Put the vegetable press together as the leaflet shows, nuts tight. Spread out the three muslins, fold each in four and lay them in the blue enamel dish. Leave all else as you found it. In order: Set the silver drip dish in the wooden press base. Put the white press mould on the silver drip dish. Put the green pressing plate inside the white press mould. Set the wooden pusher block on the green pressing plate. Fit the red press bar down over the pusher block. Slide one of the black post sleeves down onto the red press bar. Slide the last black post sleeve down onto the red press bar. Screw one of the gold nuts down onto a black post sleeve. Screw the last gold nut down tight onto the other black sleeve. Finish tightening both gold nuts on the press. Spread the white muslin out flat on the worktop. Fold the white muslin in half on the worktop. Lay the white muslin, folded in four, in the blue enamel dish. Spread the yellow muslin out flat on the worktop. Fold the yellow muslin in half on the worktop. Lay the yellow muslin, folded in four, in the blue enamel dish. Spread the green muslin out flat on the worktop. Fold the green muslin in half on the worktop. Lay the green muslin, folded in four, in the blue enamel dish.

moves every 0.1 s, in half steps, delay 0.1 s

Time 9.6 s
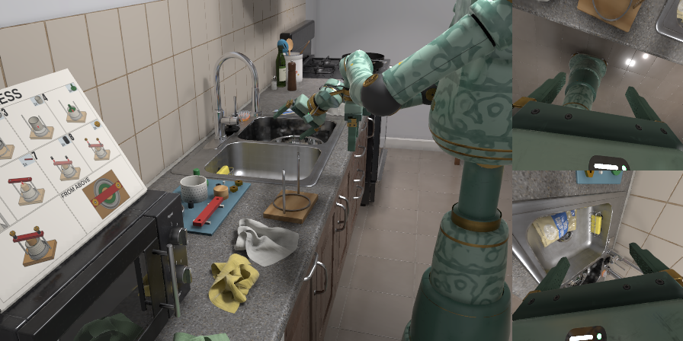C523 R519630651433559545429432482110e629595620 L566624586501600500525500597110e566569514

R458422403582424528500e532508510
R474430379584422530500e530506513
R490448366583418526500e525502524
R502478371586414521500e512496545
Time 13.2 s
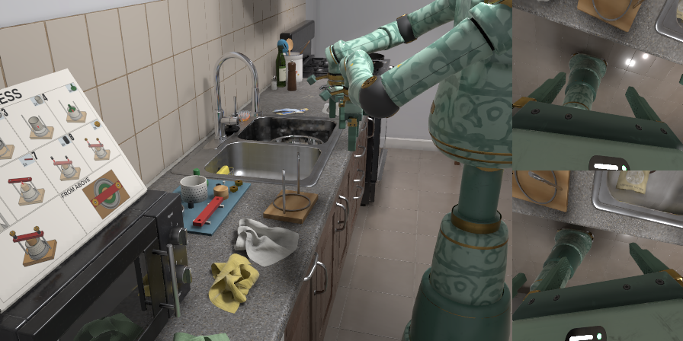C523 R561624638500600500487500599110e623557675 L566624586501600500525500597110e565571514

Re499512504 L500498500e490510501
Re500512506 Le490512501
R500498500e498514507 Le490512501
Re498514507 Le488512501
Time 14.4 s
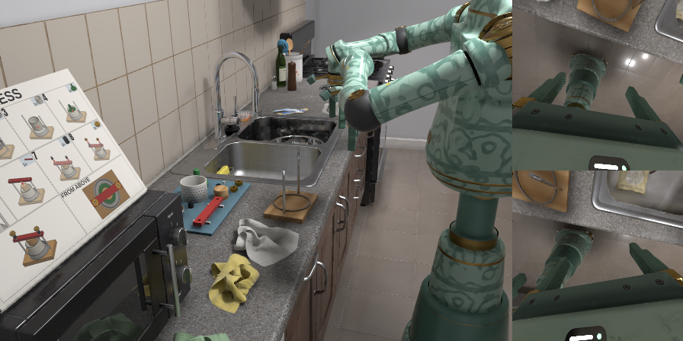C523 R561624638500600500487500599110e622567679 L566624586501600500525500597110e557578515

Re495522505 L502498499e485510504
Re495520505 Le485508504
Re495518505 Le485508504
Re495520505 Le485508504
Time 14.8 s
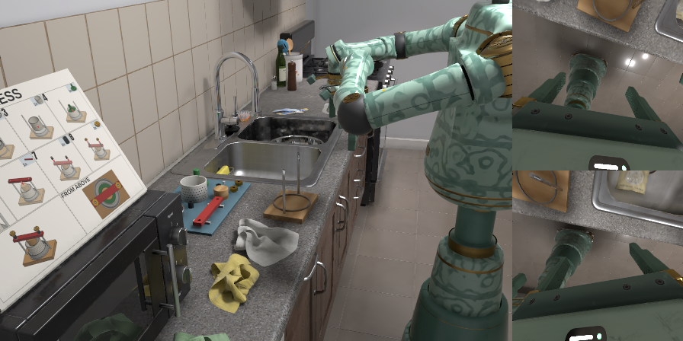C523 R561624638500600500487500599110e621572681 L566623586501600500525500597110e553581516

Re493520506 Le485508504
R499498498e493520506 Le485506504
Re493522504 Le486506504
Re495520503 Le488506503
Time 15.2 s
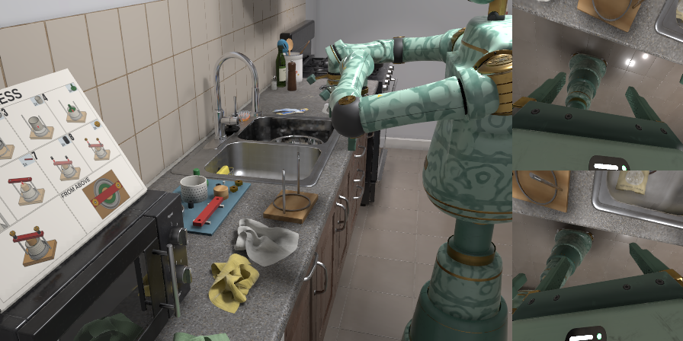C523 R561624638500600500487500599110e619575682 L566624586501600500525500597110e550582517

Re495516503 Le488506503
Re495516505 Le488506503
Re495518503 Le488506503
Re495518503 Le490504503
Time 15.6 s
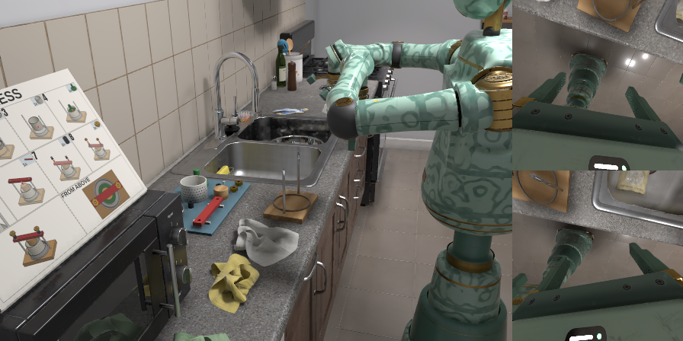C523 R561624638500600500487500599110e618579682 L566623586501600500525500597110e548583518

Re495516503 L502500499e491506504
R501500498e495516503 Le491506504
Re493518504 Le490506503
Re493518504 Le491506504
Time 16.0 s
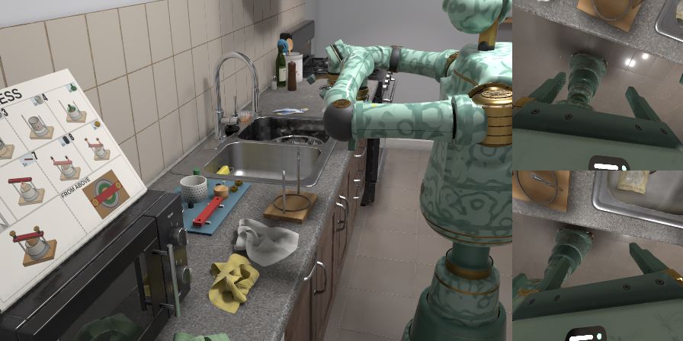C523 R561624638500600500487500599110e617583683 L566624586501600500525500597110e546585518

Re493518504 Le491506504
R500500500498500501500e493518504 Le493506504
Re492518502 L502500499e493506504
Re492518502 Le495508503
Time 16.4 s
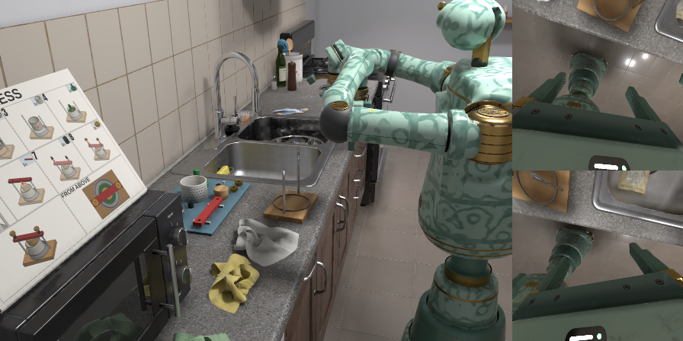C523 R561624638500600500487500599110e615587684 L566623586501600500525500597110e544586519

Re492514500 Le495506503
Re492512500 Le496504501
Re492512500 Le496506501
Re494510500 Le496504501
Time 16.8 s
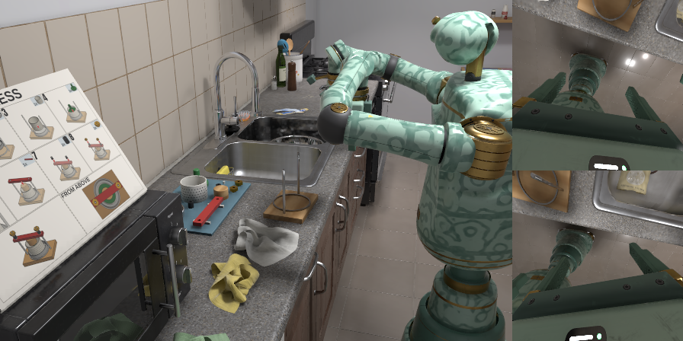C523 R561624638500600500487500599110e614591684 L566623586501600500525500597110e543587520

hold
Re494508500 Le498504501
R501500498e494510500 Le498506501
Re494510500 L501504498e497506503
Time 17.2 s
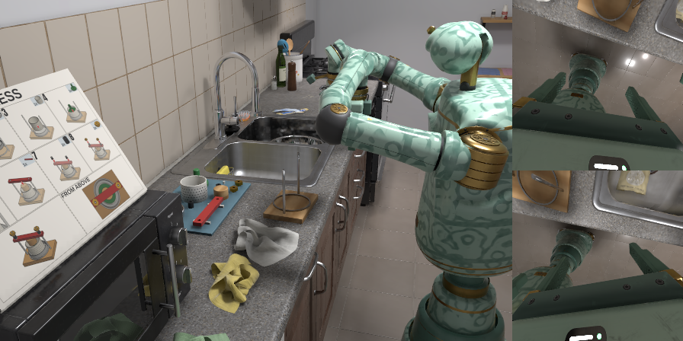C523 R561624638500600500487500599110e613592684 L566623586501600500525500597110e542587520

Le498504501
hold
Re498504499 Le501500502
hold
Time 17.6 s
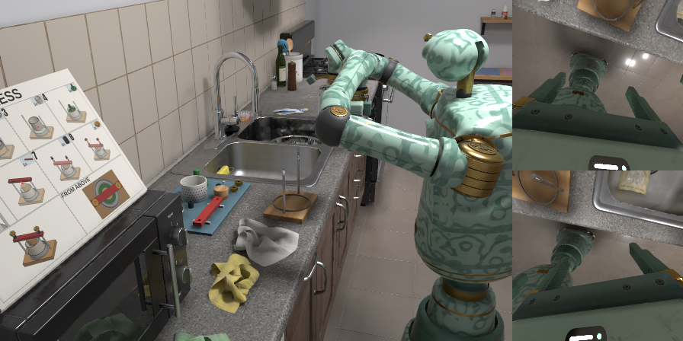C523 R561624638500600500487500599110e613593684 L566624586501600500525500597110e542588521

R500502500e496506499 L500502500e498504501
hold
hold
hold
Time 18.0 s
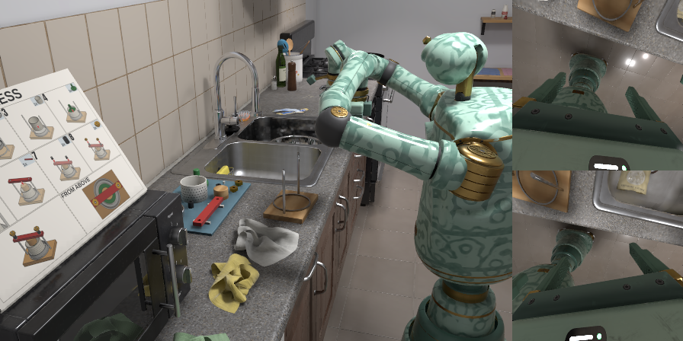C523 R561624638500600500487500599110e612594684 L566624586501600500525500597110e542589521

hold
hold
hold
hold
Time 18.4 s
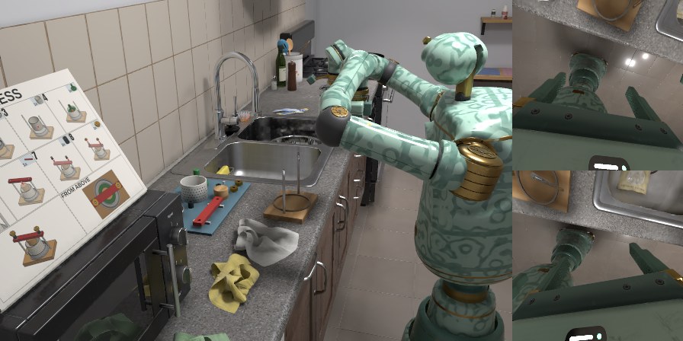C523 R561624638500600500487500599110e612594684 L566624586501600500525500597110e542589521

B502500500
B504500500
B507500500
B509500500
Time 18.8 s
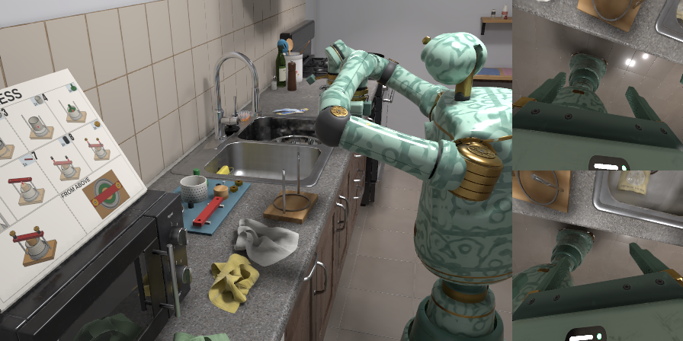C523 R560624638500600500487500599110e611594684 L565624586501600500525500597110e541589521

B510500500
B511500500
B513499500
B514499500
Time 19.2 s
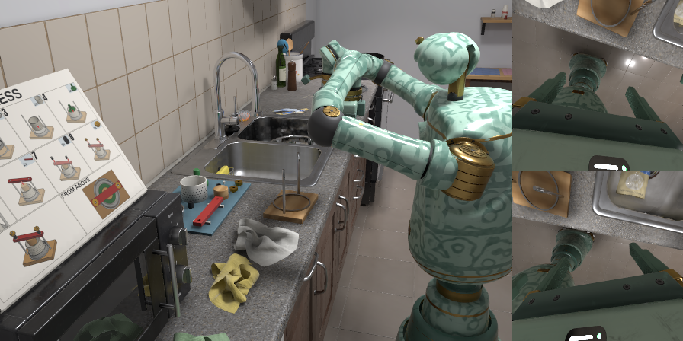C523 R556624640500600500487500599110e606594686 L560624587501600500525500597110e536589522

B515500500
B516500500
B517500500
B516500500
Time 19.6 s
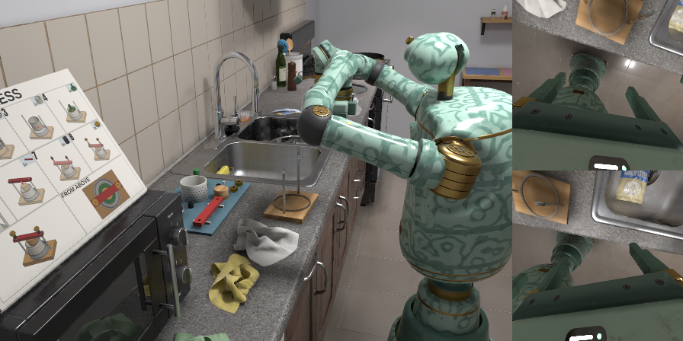C523 R549624641500600500487500599110e599594688 L554624589501600500525500597110e529589524

B516500500
B515499500
B515499500
B513500500
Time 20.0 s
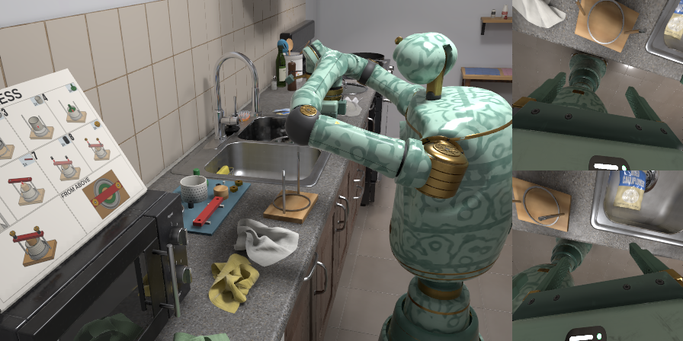C523 R543624643500600500487500599110e595594689 L548624591501600500525500597110e524589526

B512500500
B511500500
B509500500
B507500500
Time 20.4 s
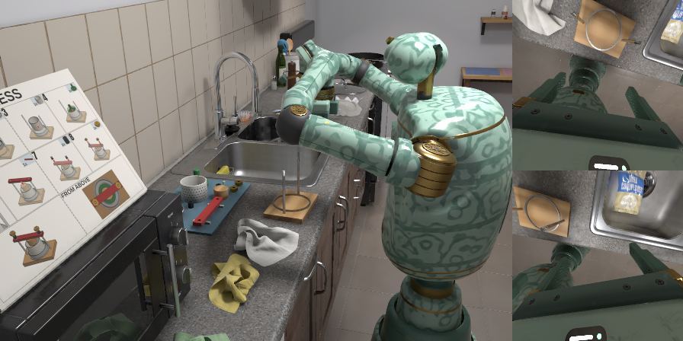C523 R538624644500600500487500599110e589594691 L543624592501600500525500597110e519589527

B505500500
hold
B501500500
hold
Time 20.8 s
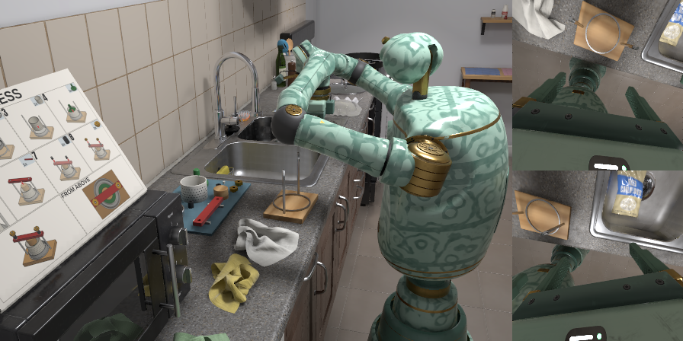C523 R536625645500600500487500599110e587594691 L541624593501600500525500597110e517589527

B502500500
B503500500
B504500500
B505500500
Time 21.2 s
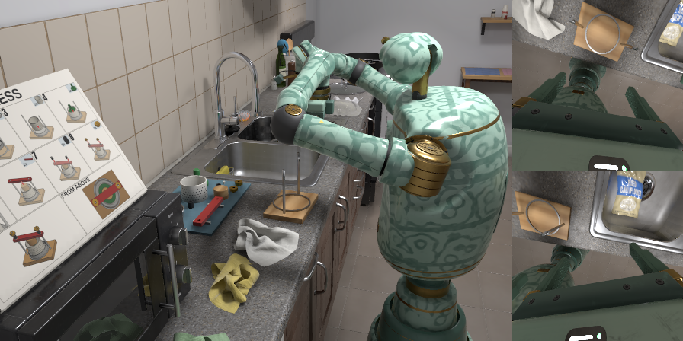C523 R535624645500600500487500599110e586594691 L540624593501600500525500597110e516589528

B506500500
B507499500
B508499500
B508500500
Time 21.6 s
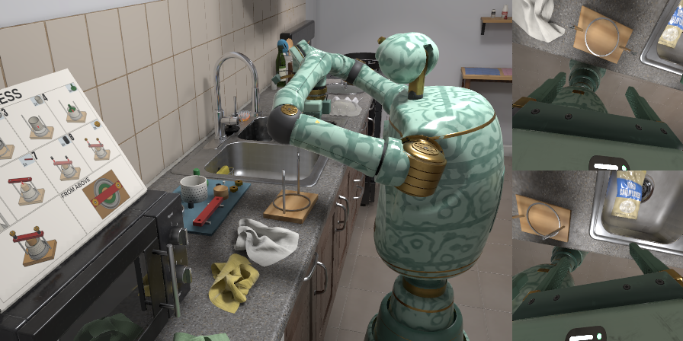C523 R533624646500600500487500599110e583594692 L538624594501600500525500597110e513589529

B509500499
B509500500
B510500500
B510500500
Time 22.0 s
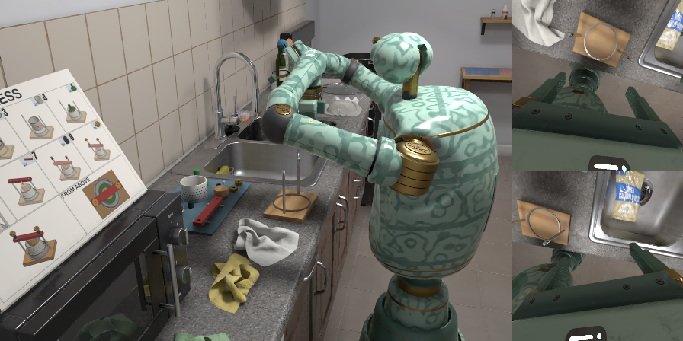C523 R530624647500600500487500599110e581594693 L534624594501600500525500597110e510589530

B511500500
B511500500
B511500500
B511499500
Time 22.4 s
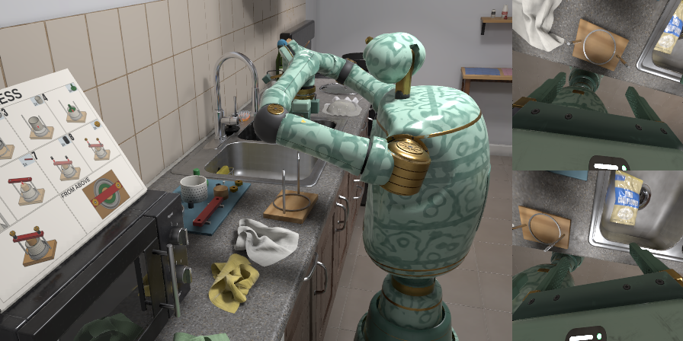C523 R525624648500600500487500599110e575594694 L529624596501600500525500597110e505589531

B511499500
B511500500
B510500500
B509500500
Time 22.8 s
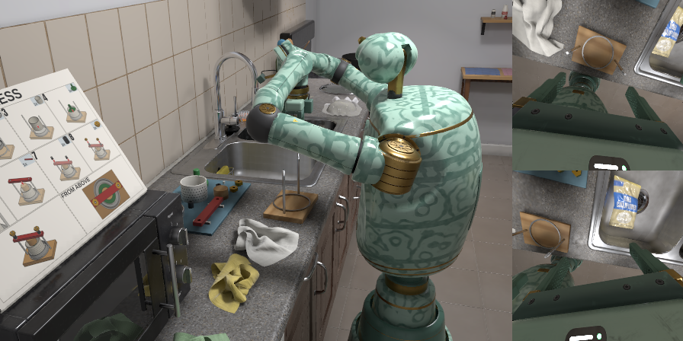C523 R521625650500600500487500599110e572594695 L525624597501600500525500597110e502589532

B509500500
B509500500
B508500500
B507500500
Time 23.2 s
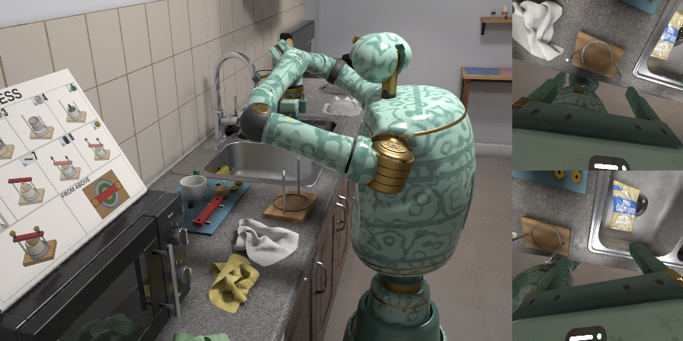C523 R516624651500600500487500599110e567594697 L521624598501600500525500597110e497589533

B506500500
B505500500
B504500500
B504500500
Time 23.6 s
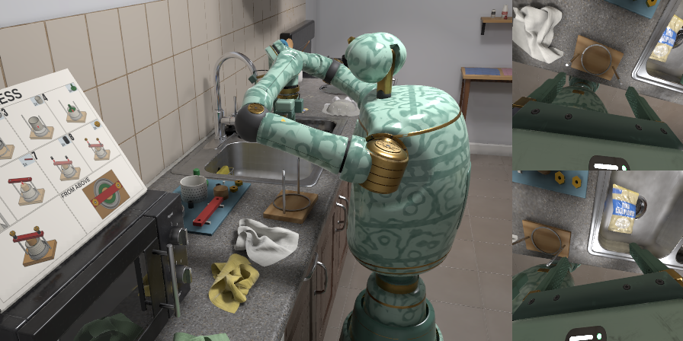C523 R514624651500600500487500599110e565594697 L519624599501600500525500597110e495589534

hold
hold
B500500500
B501500500
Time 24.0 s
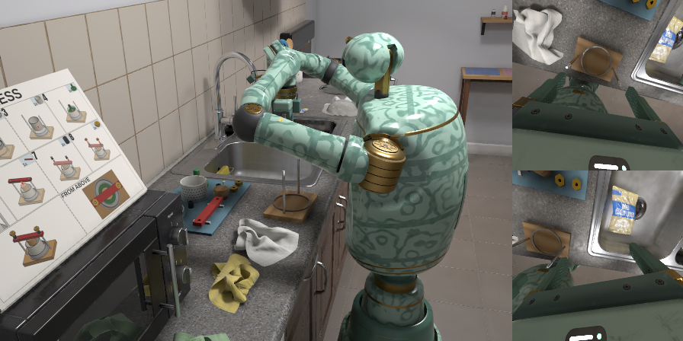C523 R513625651500600500487500599110e564594697 L518624599501600500525500597110e494589534

B502500500
B503500500
B503500500
B503499500
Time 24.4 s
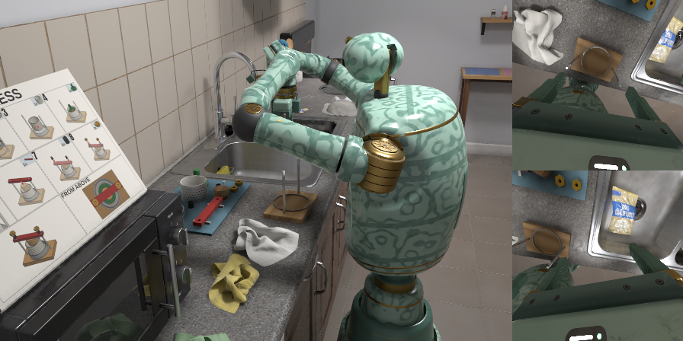C523 R513624652500600500487500599110e564594698 L517624599501600500525500597110e494589534

B504499500
B505500500
B505500500
B505500500
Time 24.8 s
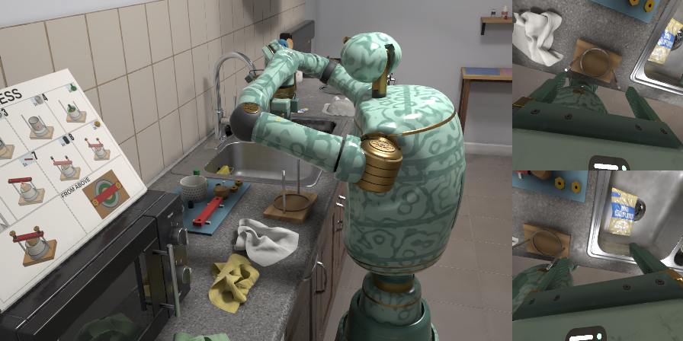C523 R511624652500600500487500599110e562594698 L516624600501600500525500597110e492589535

B505500500
B505500500
B505500500
B505500500
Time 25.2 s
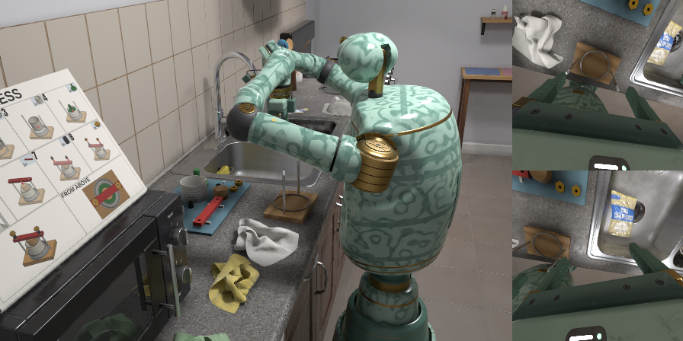C523 R509624653500600500487500599110e560594699 L514624600501600500525500597110e490589535

B505500500
B496500500
B490500500
B490500500
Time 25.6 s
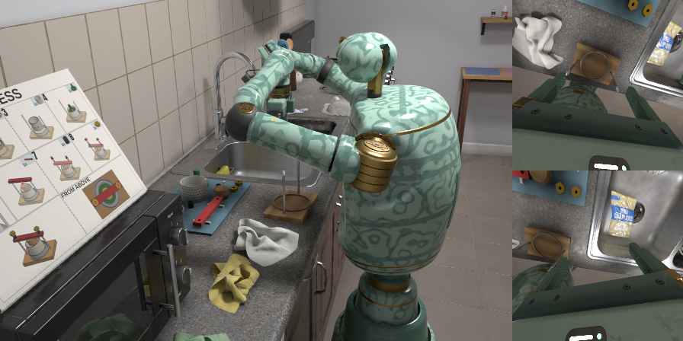C523 R509625653500600500487500599110e561594698 L514624600501600500525500597110e491589535

hold
hold
hold
hold
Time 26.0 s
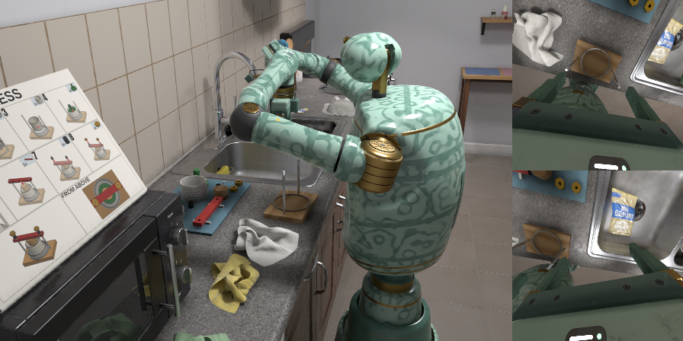C523 R511624652500600500487500599110e562594698 L516624600501600500525500597110e492589535

hold
hold
hold
hold
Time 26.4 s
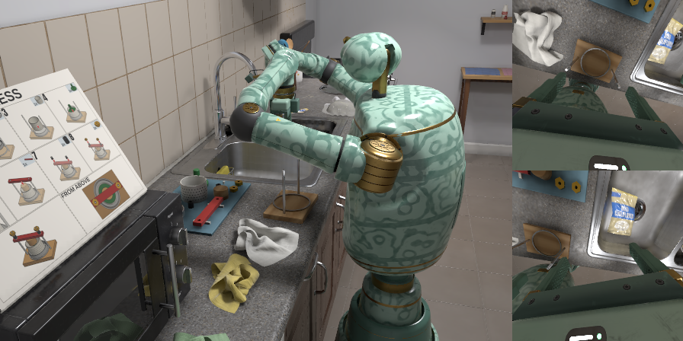C523 R512624652500600500487500599110e563594698 L516624600501600500525500597110e492589535

hold
hold
hold
hold
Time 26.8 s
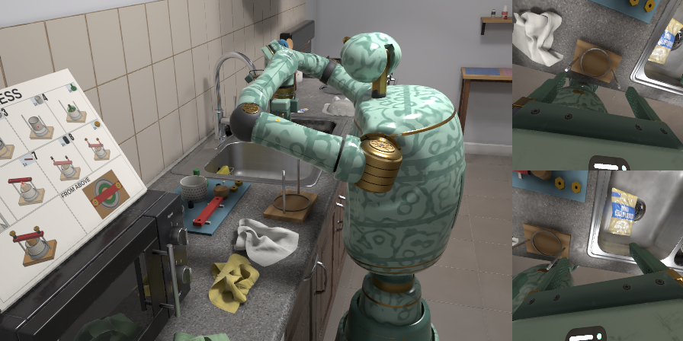C523 R511624652500600500487500599110e563594698 L516624600501600500525500597110e492589535

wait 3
B498500500
B496500500
B494500500
B495500500
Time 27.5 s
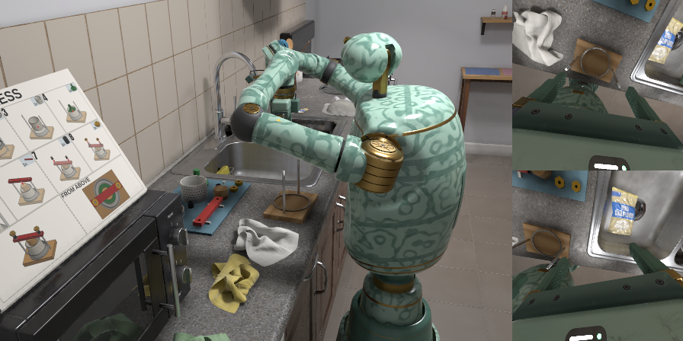C523 R512625652500600500487500599110e563594698 L517624599501600500525500597110e493589534

L495500497500500500496 B502500500
L475502492501496502500e495496483
L445506486501492502493e496486468
L426508476501490504500e492486453
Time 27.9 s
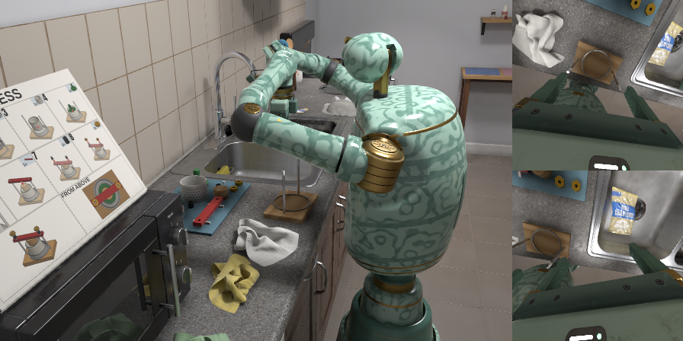C523 R512625652500600500487500599110e564594698 L513625599500600500523500597099e493589533

L416510470502488506493
L405518469500486506500
L397524471500484506492
L399526471500484506500e487534466
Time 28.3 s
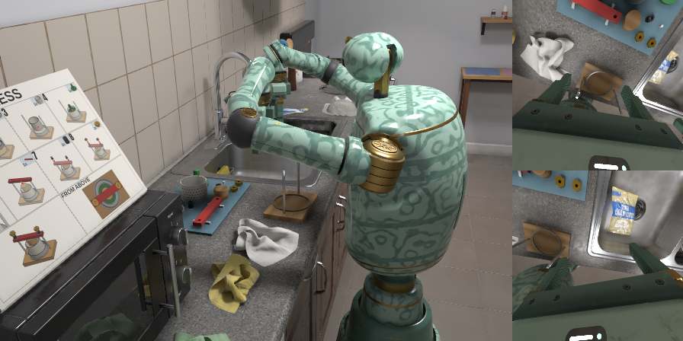C523 R512624652500600500487500599110e564594698 L494628593497600500514500599084e491589524

L405528469500486508493e487542474
L406532471500486508500
L406534473502484508492
L404536473502484506500
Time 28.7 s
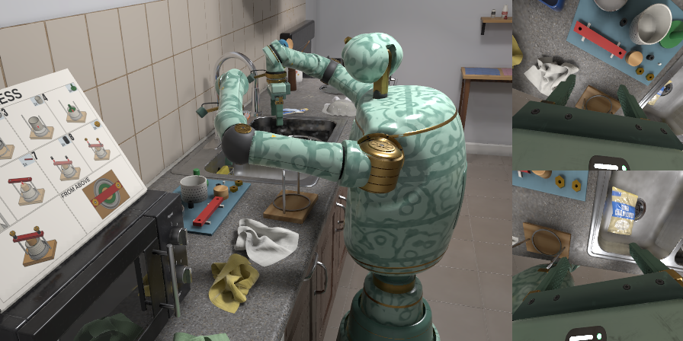C523 R512624652500600500487500599110e564594698 L471635586492600500501500600069e488598517

L408538472500486506491
L412544473500486508500e496548501
L413550475500486508492e497552505
L415554477500486506500e501548510
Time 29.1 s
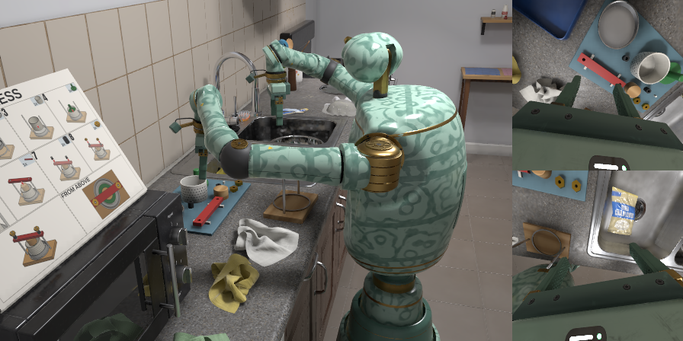C523 R512624652500600500487500599110e564594698 L454644581489599499492500600052e487605516

L418560478500488506492
L422564479500488508500
L431562481500488508496
L445550486500490506500
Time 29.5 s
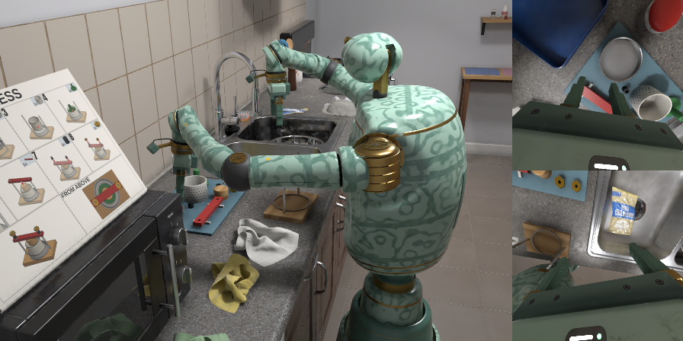C523 R512624652500600500487500599110e564594698 L436657575485599497482500598040e487614520

L463536491499494504500
L483516498
hold
hold
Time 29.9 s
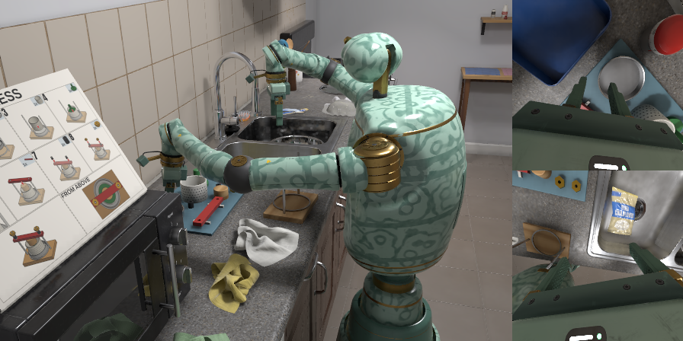C523 R512624652500600500487500599110e564594698 L430663574483599496479501598040e488618524

hold
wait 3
L502498501
hold
hold
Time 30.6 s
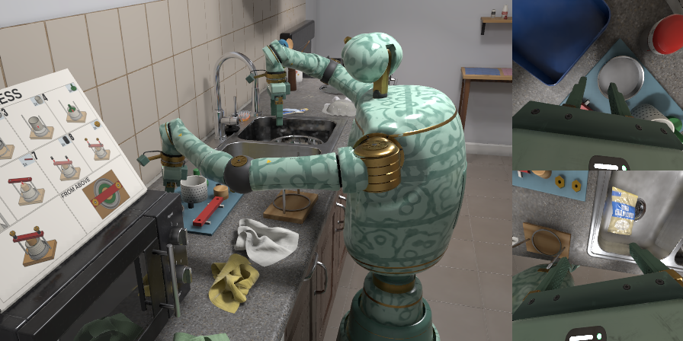C523 R512624652500600500487500599110e564594698 L430663574483598496479500598040e488618524

hold
L500506500500500500497
L496516501
L496528501502500499494
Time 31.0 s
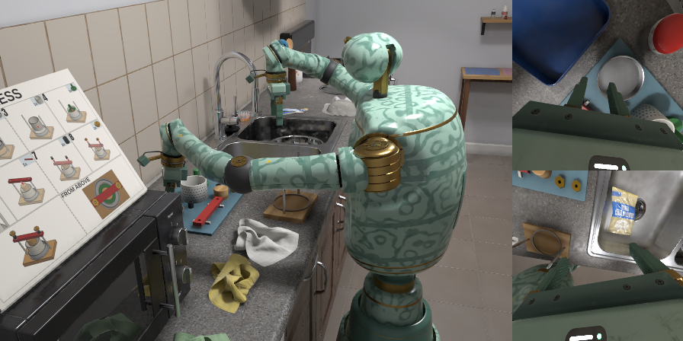C523 R512624652500600500487500599110e564594698 L430664574483598496479500598037e488618524

L496536501502500499491
L496540501
L501540502
L500530500
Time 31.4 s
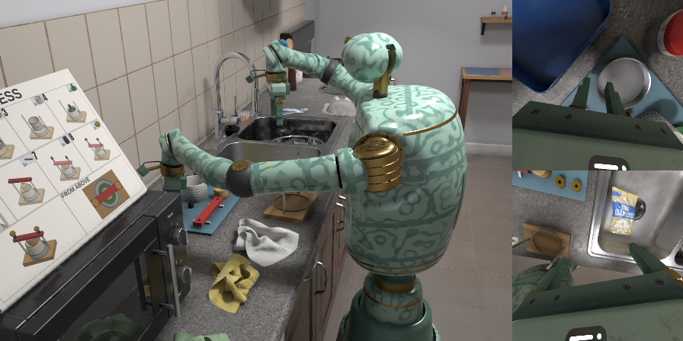C523 R512624652500600500487500599110e564594698 L429673575484599497479500598028e489623525

L501522498
L502510499
L500502500501500502497
L500498500500500500497
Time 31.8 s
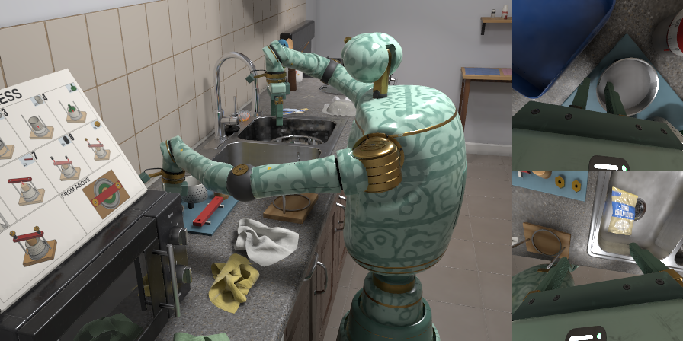C523 R512624652500600500487500599110e564594698 L429676574483599497479500598027e489624525

hold
hold
hold
L502498499501500502475
hold
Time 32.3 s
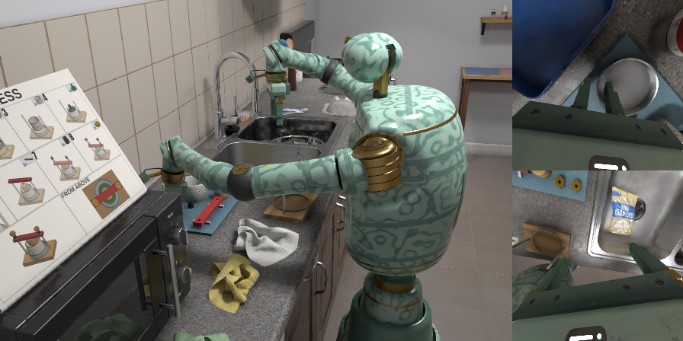C523 R512624652500600500487500599110e564594698 L429676574483599497479500598025e489624526

L500500500500500500500
hold
L500500500
hold
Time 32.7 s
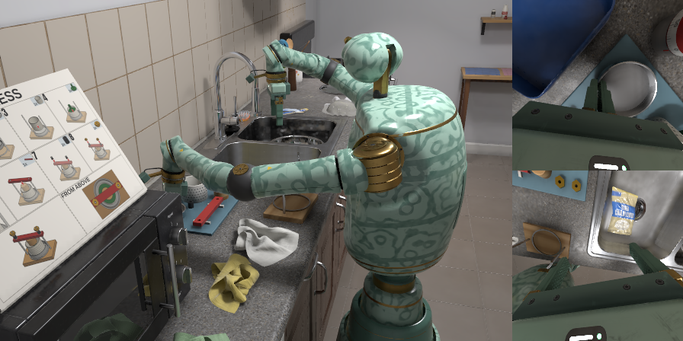C523 R512624652500600500487500599110e564594698 L429676574483599497479500598004e489624526

hold
L502478499
L504458499
L508450498500510500500
